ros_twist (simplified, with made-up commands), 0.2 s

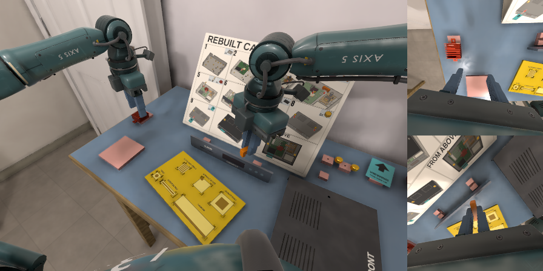R 425 -15 113, -1 1 -100, -74 -67 0, 10. L 519 324 103, -1 -1 -100, -57 -82 2, 55. Base. Camera 109 19 436, 70 17 -69, 23 -97 0

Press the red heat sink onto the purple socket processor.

right_twist: {linear: {x: 0.000, y: 0.000, z: 0.000}, angular: {x: 0.00, y: 0.00, z: 0.00}}
right_gripper: {position: 0.000}
left_twist: {linear: {x: 0.171, y: 0.110, z: -0.087}, angular: {x: -0.01, y: 0.00, z: 0.66}}
left_gripper: {position: 0.054}
cmd_vel: {linear: {x: 0.000, y: 0.000}, angular: {z: 0.00}}
